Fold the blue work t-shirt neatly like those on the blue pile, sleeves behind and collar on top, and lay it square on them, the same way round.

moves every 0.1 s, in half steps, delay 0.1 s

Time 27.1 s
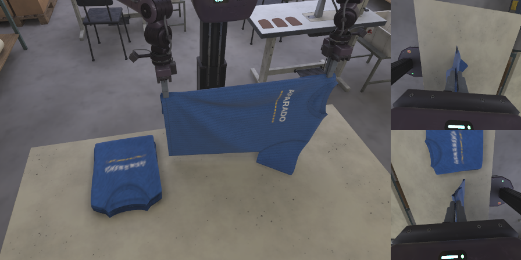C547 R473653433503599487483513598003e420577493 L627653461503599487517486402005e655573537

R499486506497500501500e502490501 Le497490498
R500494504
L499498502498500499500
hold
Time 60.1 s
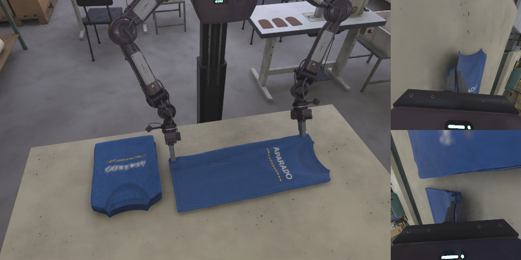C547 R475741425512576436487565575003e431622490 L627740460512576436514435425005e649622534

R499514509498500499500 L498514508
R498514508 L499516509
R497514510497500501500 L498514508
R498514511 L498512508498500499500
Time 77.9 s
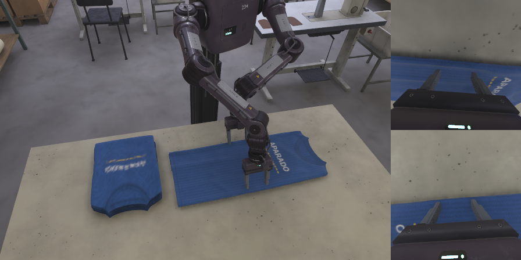C547 R562743395508594467402500478073e502639452 L549743454508594467597499523075e604658517

R501520504 L501520504
R498518504 L501518504
R500514503 L500516503
R500512503 L500512503
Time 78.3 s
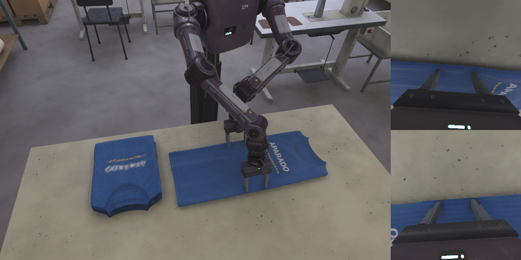C547 R562748395508594467402500478073e504643453 L549748454508594467597500523075e603660518

L500508503
L501508502
hold
hold
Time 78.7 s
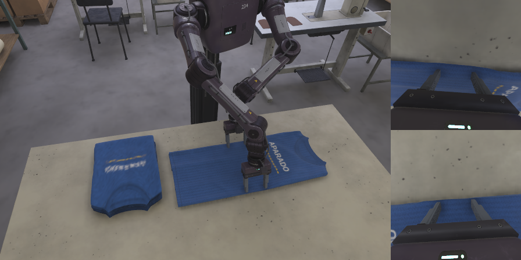C547 R562749395508594466402500478073e505644454 L549749454508594466597500523075e602660518

R500508503501500502497 L501508502501500502496
hold
R498506504 L500508503500500500495
hold
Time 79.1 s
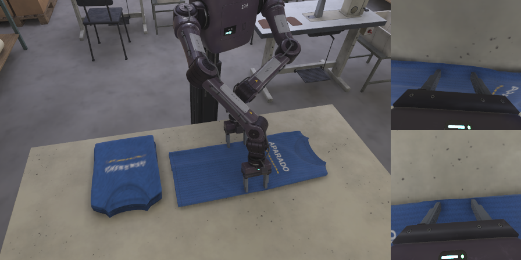C547 R562749395507594467402500478073e505644454 L549749454507594466597500523070e603660518

hold
L503508503
R498506504500500500496 L503508503502502499496e497496497
Le496494495
hold
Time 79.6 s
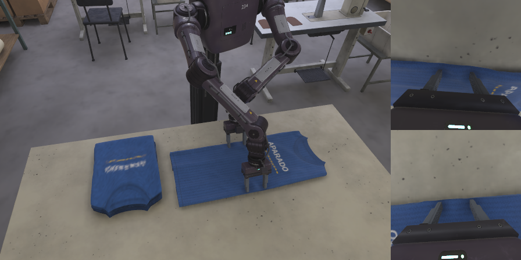C547 R563749395508594466402500478067e505644454 L549749454508594466598500522067e602660518

hold
R498506504500498500495 L503508503501500502496
hold
R497506503501500502500
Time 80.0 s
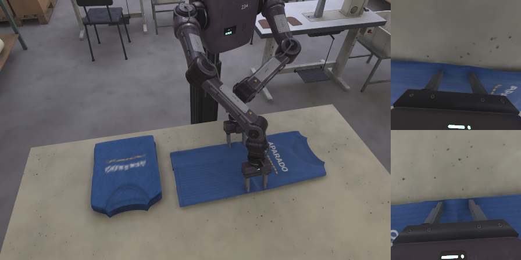C547 R563749395508594466403500478062e504644454 L549749454507594466598500522063e603659517

hold
hold
R498506504500500500496 L503508503502498499496
hold
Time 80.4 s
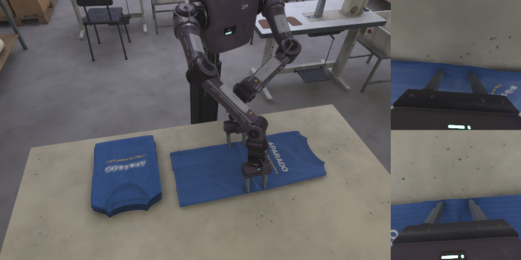C547 R563749395508594467403500478062e505644454 L549749454507594466598500522063e603659517

R497506503500500500496 L503508503500500500495
hold
R498506504501500502496 L504506505500500500496
hold
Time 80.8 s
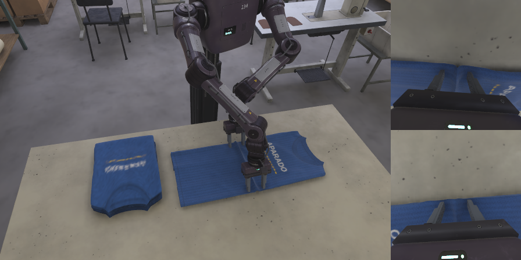C547 R563749395508594466403501478054e504644454 L548749454507594466598500522055e602659517

hold
R498506504500500500495 L503508503503500500495
hold
hold
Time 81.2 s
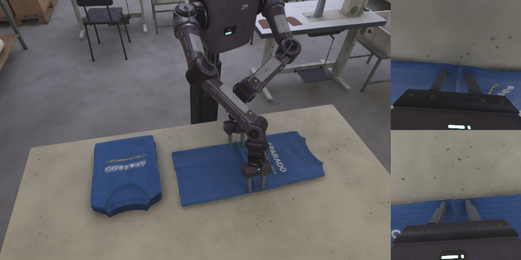C547 R563749395508594466402500478046e505644454 L549749454507594466598500522046e603659517

hold
R498506504501500502496 L503506503500500500496
hold
hold
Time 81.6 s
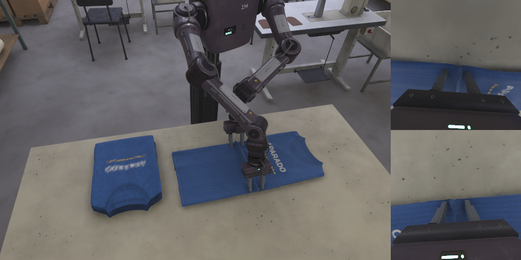C547 R563749395508594467402500478042e505644454 L549749454507594466598500522043e603659517

hold
R498506504500500500496 L503506503502500499496
hold
hold
hold
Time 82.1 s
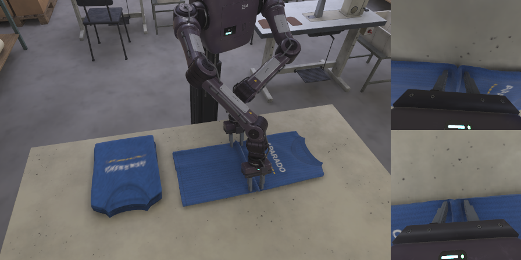C547 R563749395508594466402500478039e505644454 L549749454508594467598500522039e602659517

R498506504500500500495 L504508505500500500495
hold
hold
hold
